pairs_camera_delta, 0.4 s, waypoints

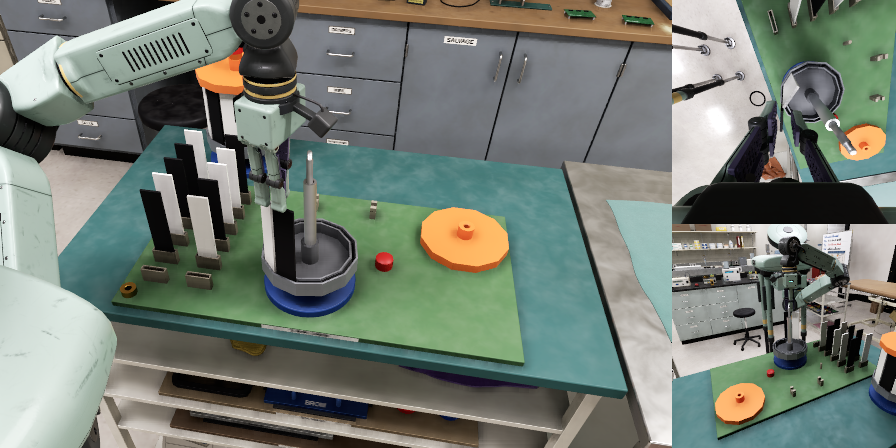R -83 -46 724, -3 76 64, 44 -57 69, 18. Base. Camera 693, 3 -76 -65

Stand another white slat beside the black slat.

position x=-76 y=-23 z=+44 rotation rx=+0.1 ry=-8.2 rz=-7.9 grip=+4 | base forward=+0 left=+0 turn_left=+0.0
